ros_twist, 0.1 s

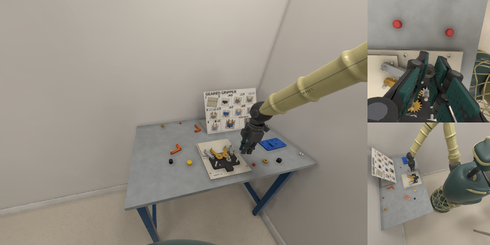R 604 -308 92, 1 0 -100, -100 1 -1, 13. Base. Camera 138 2 577, 82 3 -57, 4 -100 0

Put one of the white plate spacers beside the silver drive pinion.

twist: {linear: {x: -0.057, y: 0.100, z: -0.036}, angular: {x: 0.02, y: 0.02, z: -0.64}}
gripper: {position: 0.000}
cmd_vel: {linear: {x: 0.000, y: 0.000}, angular: {z: 0.00}}
